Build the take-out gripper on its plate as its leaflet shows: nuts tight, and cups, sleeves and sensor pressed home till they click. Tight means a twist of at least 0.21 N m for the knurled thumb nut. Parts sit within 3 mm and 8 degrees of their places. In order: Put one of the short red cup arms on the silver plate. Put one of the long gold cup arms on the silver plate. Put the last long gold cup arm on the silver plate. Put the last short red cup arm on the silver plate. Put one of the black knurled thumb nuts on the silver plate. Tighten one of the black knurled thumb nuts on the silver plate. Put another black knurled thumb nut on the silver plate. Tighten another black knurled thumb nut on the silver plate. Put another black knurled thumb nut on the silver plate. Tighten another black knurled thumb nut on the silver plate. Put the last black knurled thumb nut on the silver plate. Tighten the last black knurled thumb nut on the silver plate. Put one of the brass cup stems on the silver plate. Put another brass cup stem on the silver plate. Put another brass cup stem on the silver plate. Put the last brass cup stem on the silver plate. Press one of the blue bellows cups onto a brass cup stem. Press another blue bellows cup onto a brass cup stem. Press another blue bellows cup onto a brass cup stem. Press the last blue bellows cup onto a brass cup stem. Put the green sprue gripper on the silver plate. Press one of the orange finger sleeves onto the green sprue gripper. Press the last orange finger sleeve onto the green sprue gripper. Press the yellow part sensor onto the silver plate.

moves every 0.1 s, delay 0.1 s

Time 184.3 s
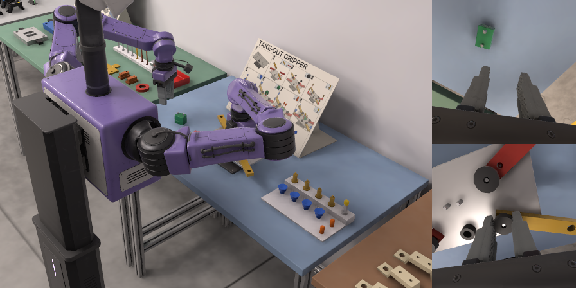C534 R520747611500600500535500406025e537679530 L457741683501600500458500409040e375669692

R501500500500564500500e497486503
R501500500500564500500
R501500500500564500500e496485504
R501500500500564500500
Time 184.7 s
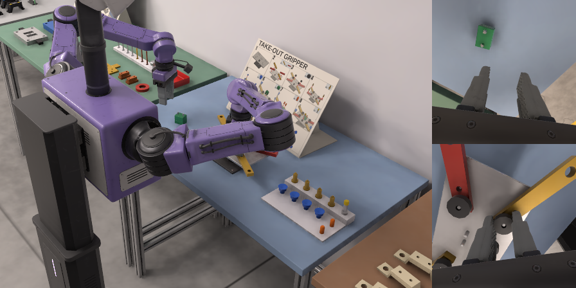C534 R521747611500600500455500411025e536673531 L457741683500600500458500409040e375669692

R501500499500564500500e496486503
R501500499500564500500
R501500499500564500500
R501500499500564500500e493482506
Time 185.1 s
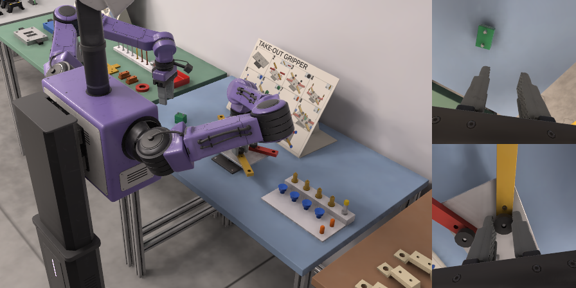C534 R521747611500600500404500473025e534666532 L457741683500600500458500409040e375669692

R501500499500564501500
R500500499500564501500e492482506
R500500499500564501500
R500500499500564501500e490481507
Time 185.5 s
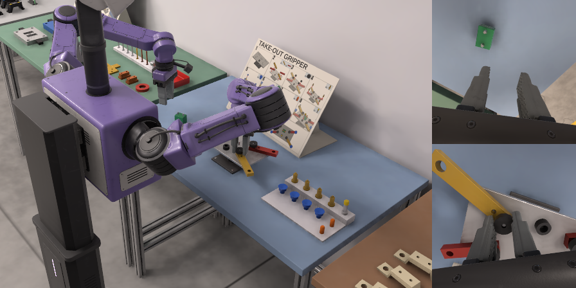C534 R521747611500600500415500553025e530659535 L457741683500600500458500409040e375669692

R500500499500564501500
R500500499500564500500e488481508
R500500499500564500500
R500500499500564500500e484479511
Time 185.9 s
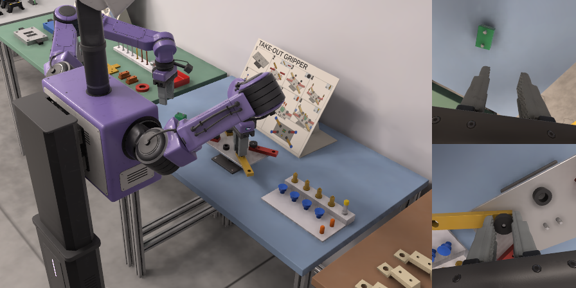C534 R521747611500600500482500598025e526651538 L457741683500600500458500409040e375669692

R500500499500564500500
R500500500500564500500e480478514
R500500500500560500500
R500500500500541500500
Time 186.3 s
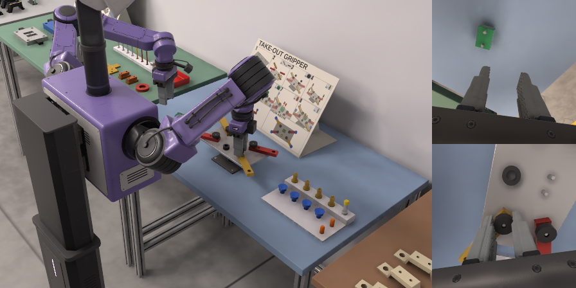C534 R521748611500600500559500581025e519643543 L457741683500600500458500409040e375669692

R500500500500520500500
hold
hold
hold
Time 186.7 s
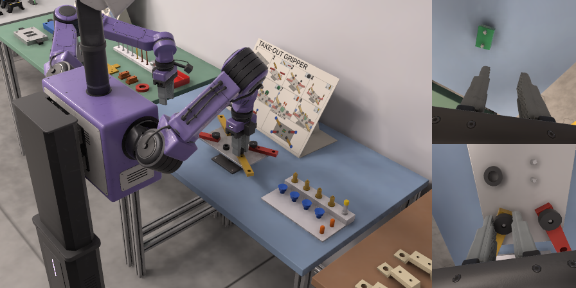C534 R521748611500600500572500570025e517641545 L457741683500600500458500409040e375669692

R500500500500503500500
R500500500500506500500
R500500500500510500500e489492508
R500500500500513500500e484489511
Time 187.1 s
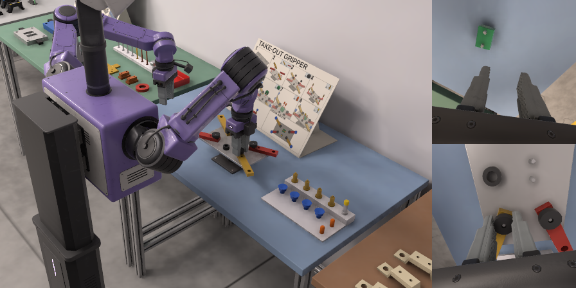C534 R521748611500600500575500566025e515640546 L457741683500600500458500409040e375669692

R500500500500510500500
R500500500500506500500
hold
hold
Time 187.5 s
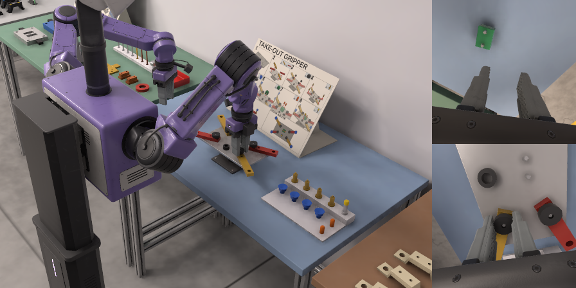C534 R521748611500600500580500560025e512638547 L457741683500600500458500409040e375669692

R500500500500502500513
hold
hold
R500500500
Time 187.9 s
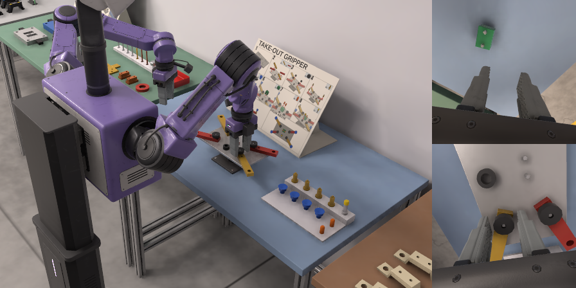C534 R521748611500600500581500558038e512638548 L457741683500600500458500409040e375669692

R500496500
R500488500
R510481496500496500500
R528479489500491500500
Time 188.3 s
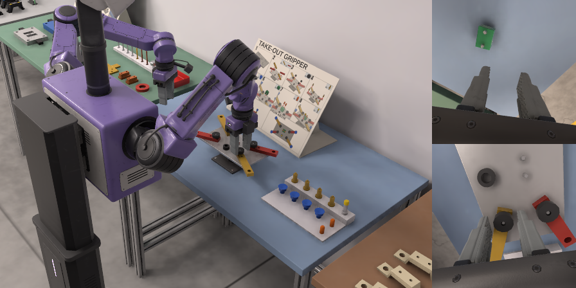C534 R522744611500600500580500559038e512637545 L457741683500600500458500409040e375669692

R547485481500486500500e519510469
R560495476500482500500e525519468
R565505473499480500500e528525471
R566509473499480500500e526527475
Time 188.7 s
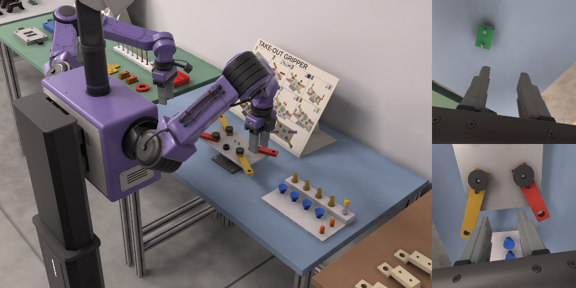C534 R541741602500600501566500575038e520643534 L457741683501600500458500409040e375669692

R563513474499481499500e523528480
R557520477500483499500e520529486
R542522482500487499500e516525493
R524520490
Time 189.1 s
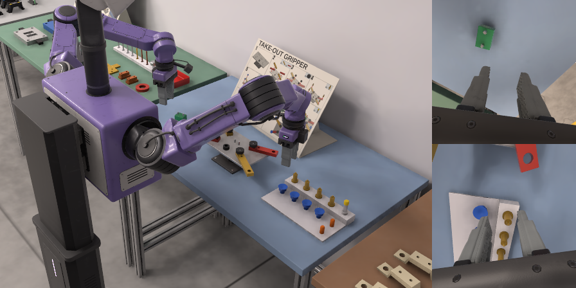C534 R562747593499600500548500588038e527653527 L457741683501600500458500409040e375669692

R509512497500497499500
R501506501
hold
hold
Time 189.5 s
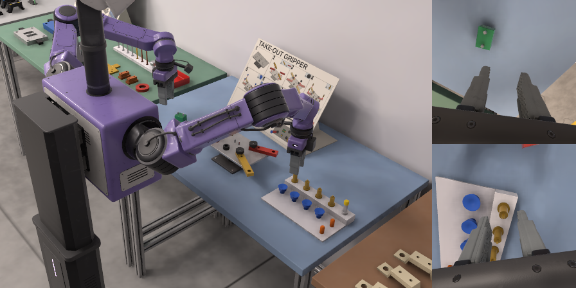C534 R564750592500600500546500589038e529655528 L457741683501600500458500409040e375669692

hold
hold
R500509499500500500494
R500519499
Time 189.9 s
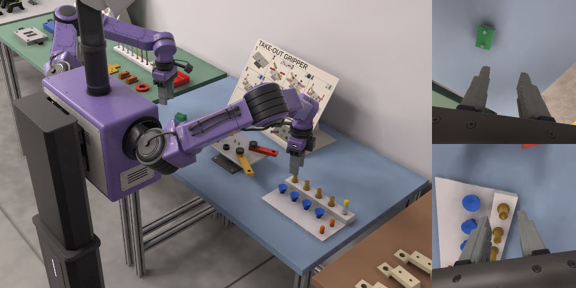C534 R564751592500600500546500589032e529655528 L457741683500600500458500409040e375669692

R500525499
R500523500
R500515500
hold
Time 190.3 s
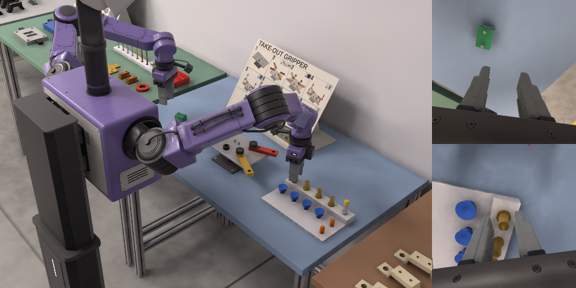C534 R564760592500600500546500589032e530658531 L457741683500600500458500409040e375669692

hold
hold
hold
R500500500500500500468
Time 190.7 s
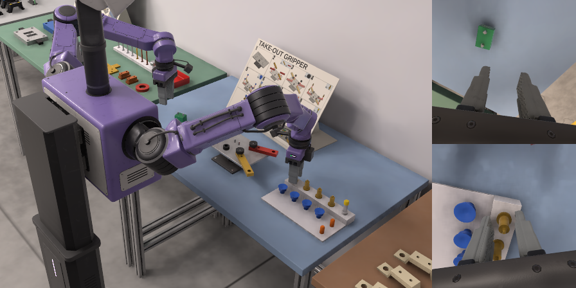C534 R564760592500600500546500589032e530659531 L457741683500600500458500409040e375669692

hold
hold
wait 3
R500497499
R500486499e498496493
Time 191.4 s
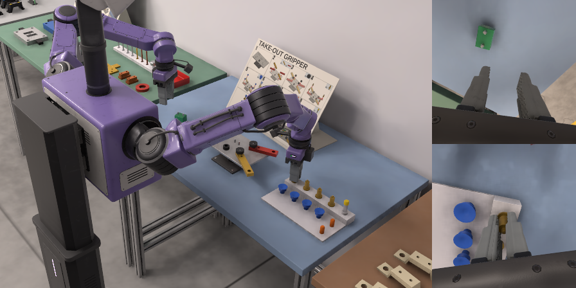C534 R564760592500600500546500589013e530658531 L457741683500600500458500409040e375669692

R500473500e496492490
R497459503
R493452509500499500500
R481453524500496500500
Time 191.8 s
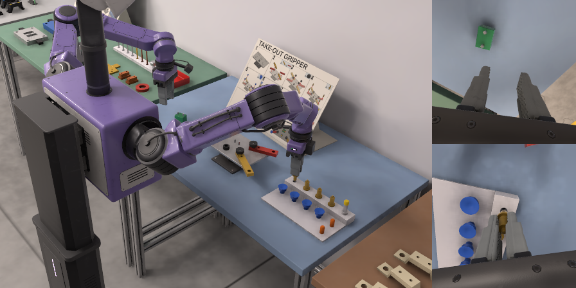C534 R564749593500600500546500589013e527653527 L457741683500600500458500409040e375669692

R469461539499494501500e488483521
R459474551499492501500e489488533
R456485556500492500500e490492539
R454492557500491500500e488495543
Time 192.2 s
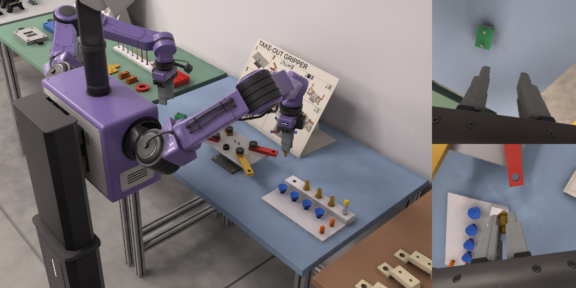C534 R553736608500600499538501592013e523648538 L457741683500600500458500409040e375669692

R453492558501491500500e486498545
R453492558501491500500e484501546
R453492558501491500500e482503546
R453493558501491500500e480507547
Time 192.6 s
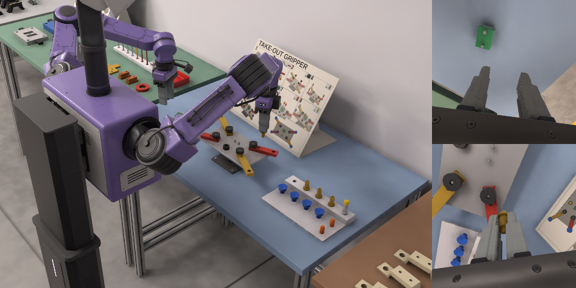C534 R536733629500600499528501596013e518648556 L457741683500600500458500409040e375669692

R453493558501491501500e477510548
R454493558501492500500e474514548
R454494557501492500500e471518548
R457503554501492500500e471525546
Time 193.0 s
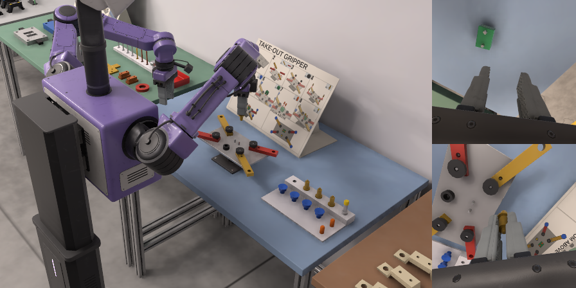C534 R519730651500600499517501599013e509652574 L457741683500600500458500409040e375669692

R462513547501493500500e473529541
R475522532501495500500
R488524517
R498518505
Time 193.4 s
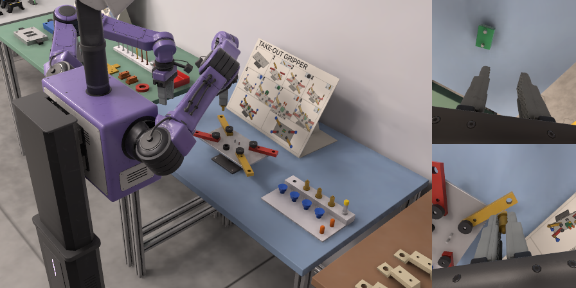C534 R507735667500600499509501600013e501662586 L456741684501600500458500409040e375669692

R501510500
R501504499
hold
hold
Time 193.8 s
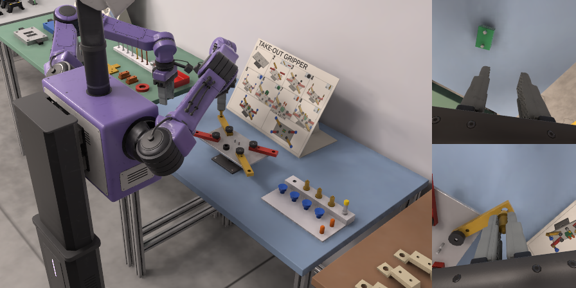C534 R506739668500600500509500600013e501663587 L457741683500600500458500409040e375669692

hold
hold
hold
R500501500
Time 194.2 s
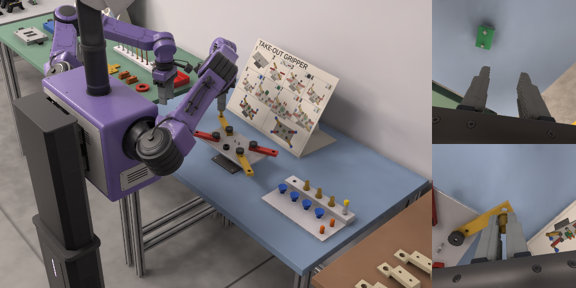C534 R507739668500600500509500600013e501663587 L457741683500600500458500409040e375669692

R501503501
R501505501
R501505500
R500506500
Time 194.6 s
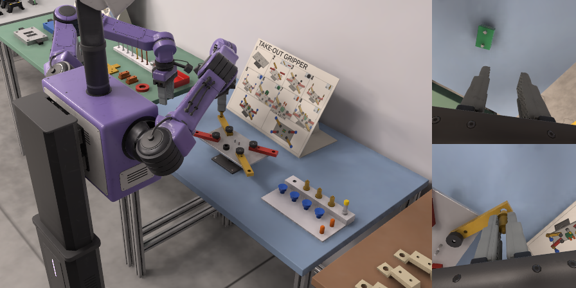C534 R507741668500600500509500600013e501664587 L457741683500600500458500409040e375669692

R500506499
R500506500
R500506500
R500507500
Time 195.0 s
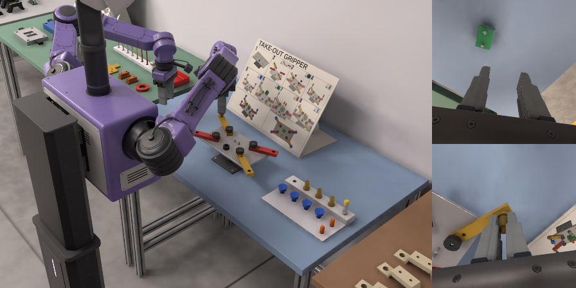C534 R507743668500600500509500600013e501665588 L457741683500600500458500409040e375669692

R500507499
R500507499
R500505500
R500503500
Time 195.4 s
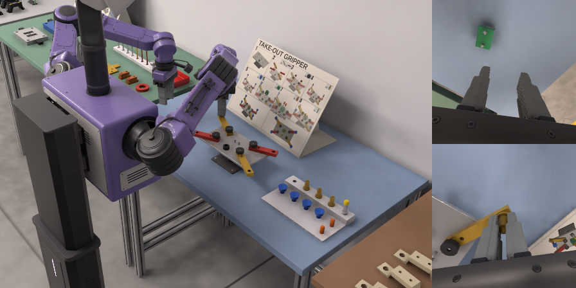C534 R507746668500600500509500600013e501666588 L457741683500600500458500409040e375669692

hold
hold
R500501500500500500519
hold
hold
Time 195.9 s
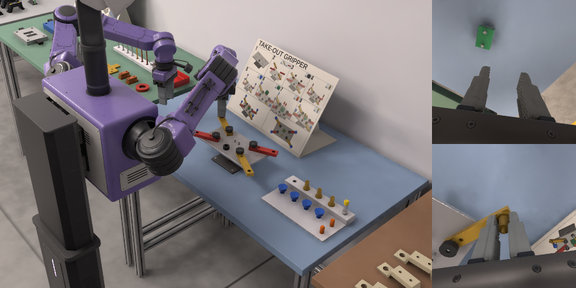C534 R507746668500600500509500600031e501666588 L457741683500600500458500409040e375669692

hold
R499492500
R499479499
R504471494
R513471484e512480483
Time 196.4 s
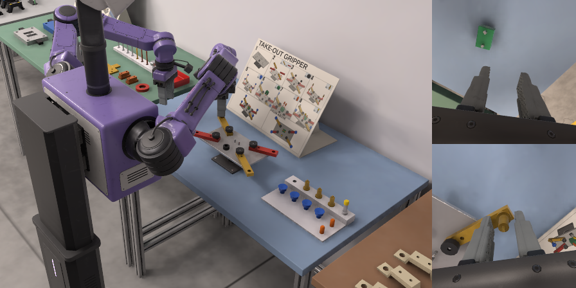C534 R507742668500600500508500600032e501663587 L457741683500600500458500409040e375669692

R524480471e522478473
R534491458e529478463
R542500449e531480458
R544504445e531484455
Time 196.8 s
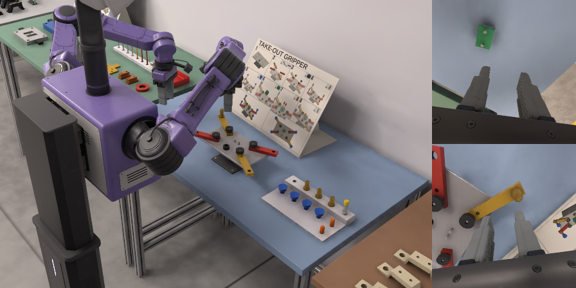C534 R516735656500600500509500600032e510655574 L457741683501600500458500409040e375669692

R544506445e529488454
R543507445e526492454
R544507445e524496454
R544507444e521498454
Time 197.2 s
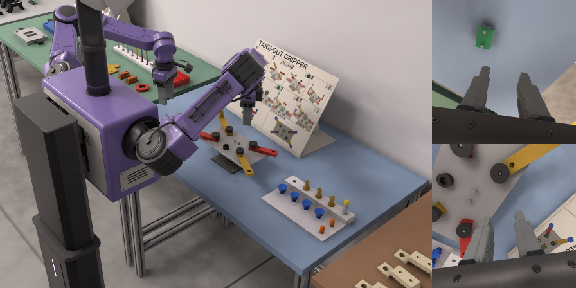C534 R532737636500600501509499600032e520651556 L457741683501600500458500409040e375669692

R545507444e519501454
R545507444e516504455
R545508445e514507455
R544508445e512509456
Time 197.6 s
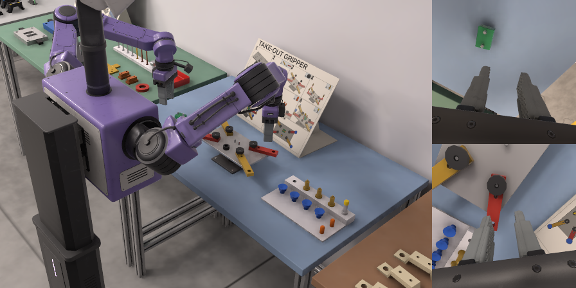C534 R548740615500600501509499600032e526652539 L457741683500600500458500409040e375669692

R544508445e510510457
R544507445e508512459
R542511448e506514464
R537519453e506517471
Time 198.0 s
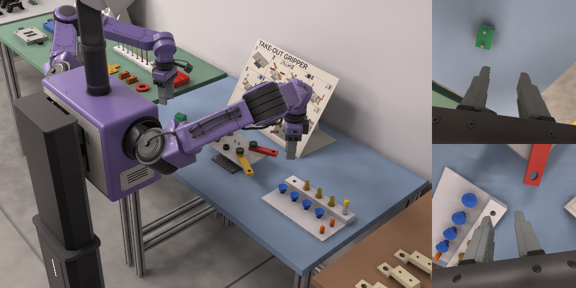C534 R564742594500600501509499600032e529657523 L457741683501600500458500409040e375669692

R528522465
R515519481
R505512494
hold
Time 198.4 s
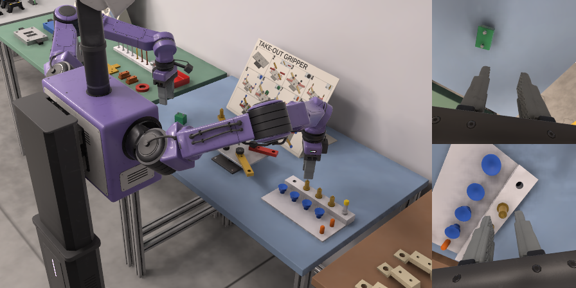C534 R572750583499600500508500600032e530661518 L457741683500600500458500409040e375669692

hold
hold
hold
R500510499
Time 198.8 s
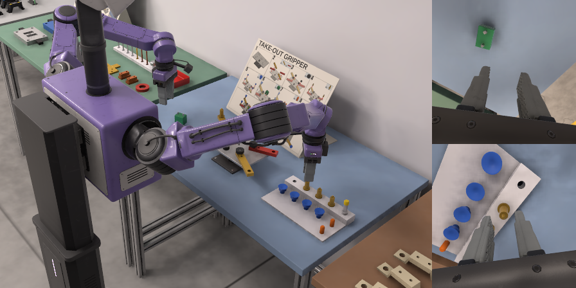C534 R572750583500600500509500600032e531661518 L457741683500600500458500409040e375669692

R500519500
R500525500
R501522500
R500515499
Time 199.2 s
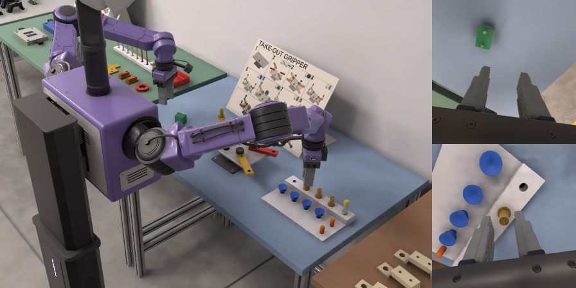C534 R572757583500600500509500600032e532664521 L457741683500600500458500409040e375669692

hold
hold
hold
hold
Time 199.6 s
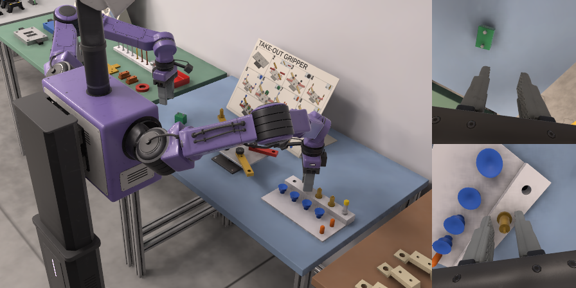C534 R572760582500600500509500600032e532664521 L457741683500600500458500409040e375669692

R500500501500499500469
Re501503498
R500500500
hold
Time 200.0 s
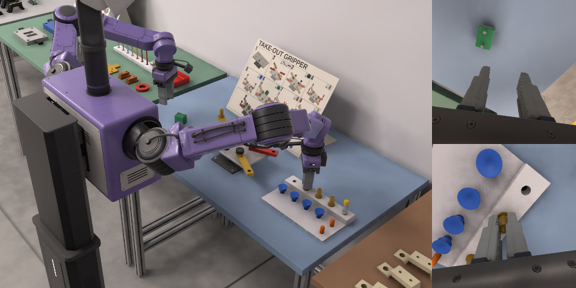C534 R572760583500600500508500600012e532665520 L457741683500600500458500409040e375669692

hold
hold
R500498500
R500487500
R499473501
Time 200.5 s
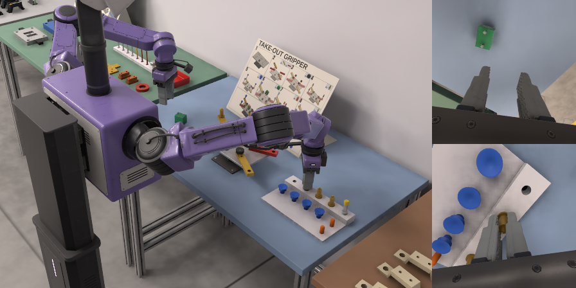C534 R572759583500600500508500600012e532664520 L457741683500600500458500409040e375669692

R495460503
R488455507500499500500e491482493
R472459517500497500500e490481499
R457466528499494500500e490479507
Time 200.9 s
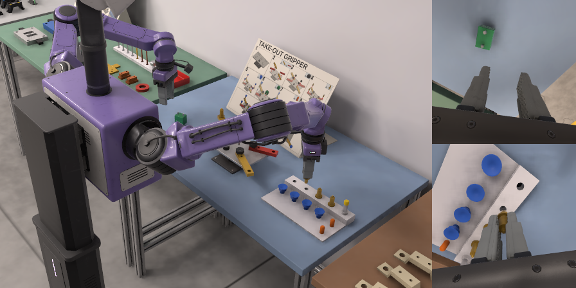C534 R570745584500600501507499600012e529658518 L457741683500600500458500409040e375669692

R446477535499493500500e490479516
R441484538500492501500e491480522
R439490539500492501500e491483526
R439490539500492501500e490483530
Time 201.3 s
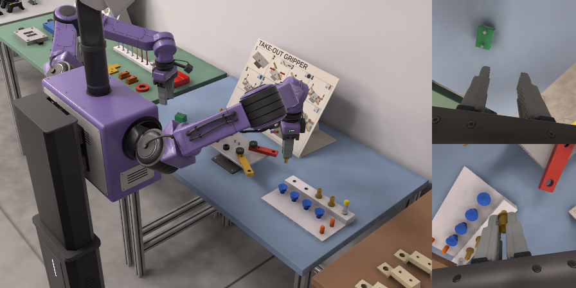C534 R550737598500600500498500600012e525650525 L457741683500600500458500409040e375669692

R439491539500492500500e488485533
R438491539500492501500e486485535
R438491539501492501500e485487536
R438491539501493501500e483489538
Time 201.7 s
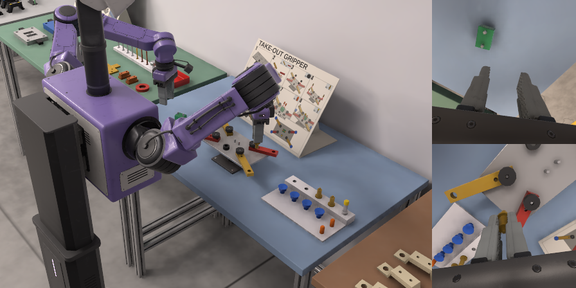C534 R528733613500600499488501599012e520644538 L457741683500600500458500409040e375669692

R439491539501493501500e481491539
R439491539500492501500e479493541
R439491540500492500500e477495542
R440494539501492500500e475499542
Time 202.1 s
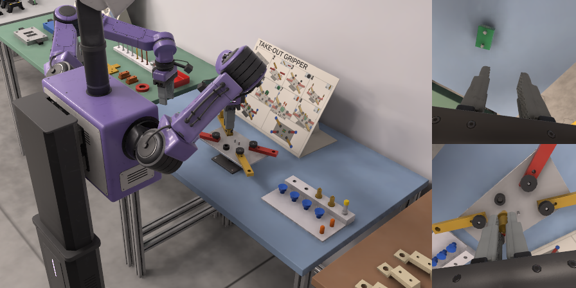C534 R506730628500600499478501598012e513641554 L457741683500600500458500409040e375669692

R445506535501493501500e477504540
R454518529501494501500e481510538
R470525519e488512529
R485524510e495511518
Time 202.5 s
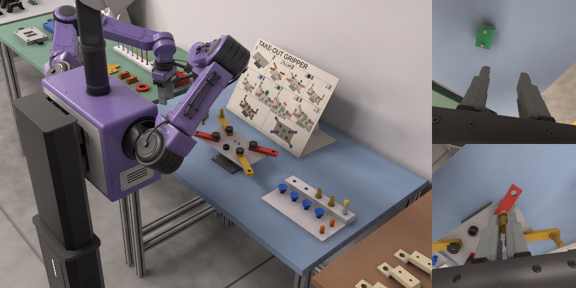C534 R487733640500600499470501595012e505643568 L456741683500600500458500409040e375669692

R496517503
R499510500
R500504500
R500501500500499500500
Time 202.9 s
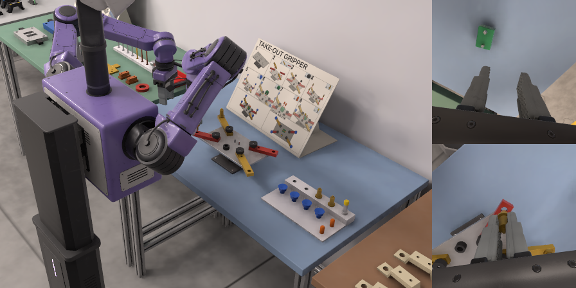C534 R485739642500600500470500595012e505645570 L457741683500600500458500409040e375669692

hold
hold
hold
R500501500
R500502500
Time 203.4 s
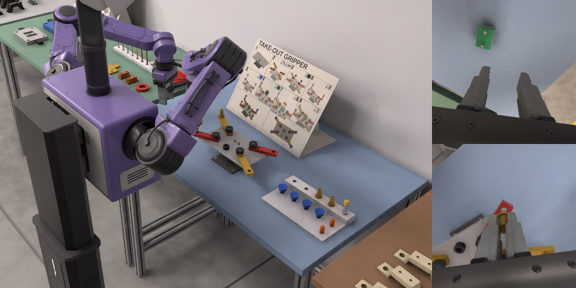C534 R485739642500600500469500595012e506645570 L457741683500600500458500409040e375669692

R501504500
R501506500
R500507500
R500506500
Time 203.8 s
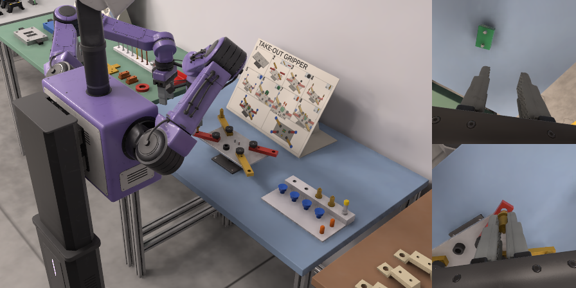C534 R485741642500600500469500595012e506646571 L457741683500600500458500409040e375669692

R500506500
R500506500
R500506500
R500506500
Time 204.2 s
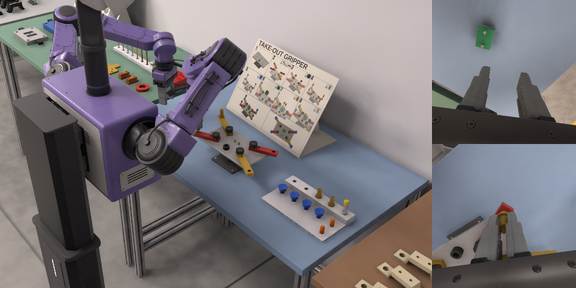C534 R485743642500600500469500595012e506647572 L457741683500600500458500409040e375669692

R500506500
R500507500
R500505500
R500503500
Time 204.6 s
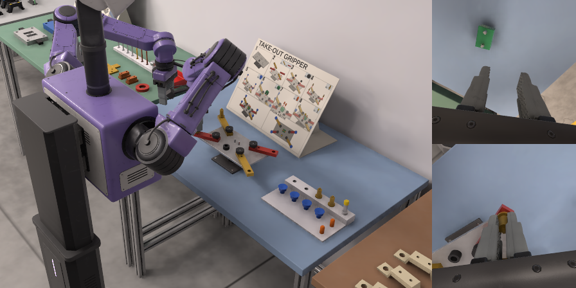C534 R485746642500600500469500595012e506648573 L457741683500600500458500409040e375669692

hold
hold
R500501500500500500520
hold
hold
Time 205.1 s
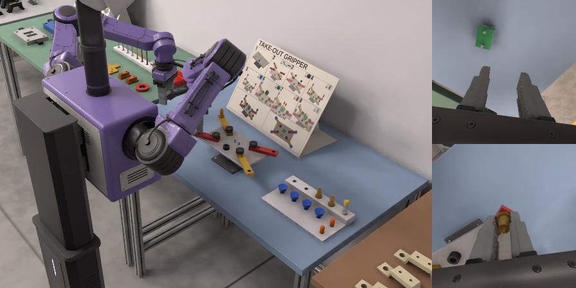C534 R485746642500600500469500595032e505648573 L457741683500600500458500409040e375669692

hold
R500492499
R500479499e501493492
R507471495e505489484
R520471486500499500500e512489475
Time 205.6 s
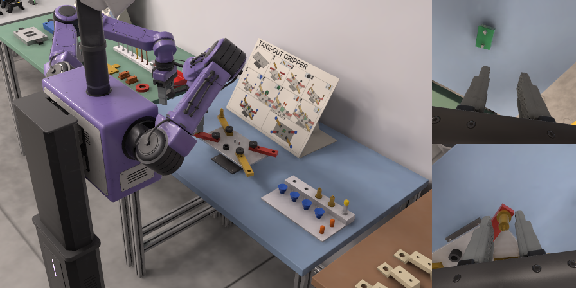C534 R486742642500600500469500595032e506646570 L457741683500600500458500409040e375669692

R536480475500498500500e520491466
R550491465500497500500e527497459
R559501460500497500500e531502455
R562505457499497500500e530507453
